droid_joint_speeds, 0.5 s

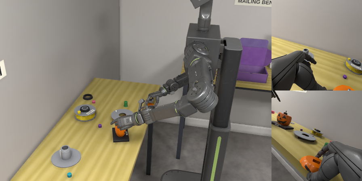R joints -25 32 -28 110 15 -10 22, 324 -94 8, 22 46 -86, 90 25 36, 24, tips 13 13 105, 13 64 105, 5 37 58, -9 34 51, -18 34 46. L joints -65 77 22 120 -33 -15 166, 407 355 161, 43 -64 -64, -83 -56 0, 50, tips 13 3 105, 13 -82 105, 5 -37 62, -8 -34 55, -18 -32 50. Torso joints 867. Base. Camera 74 1581 1000, 18 -87 -46, -98 -21 2

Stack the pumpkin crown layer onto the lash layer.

[0.07, -0.13, 0.06, 0.32, -0.05, -0.48, 0.03, 0.89, 0.000, 0.000, 0.000, 0.000, 0.000, 0.000, 0.000, 0.000, 0.000, 0.000, 0.000, 0.000, 0.000, 0.000, 0.000, 0.00, 0.00, 0.00, 0.00, 0.00, 0.00, 0.00, 0.37, 0.000, 0.000, 0.000, 0.000, 0.000, 0.000, 0.000, 0.000, 0.000, 0.000, 0.000, 0.000, 0.000, 0.000, 0.000, 0.000, 0.000, 0.000, 0.000]
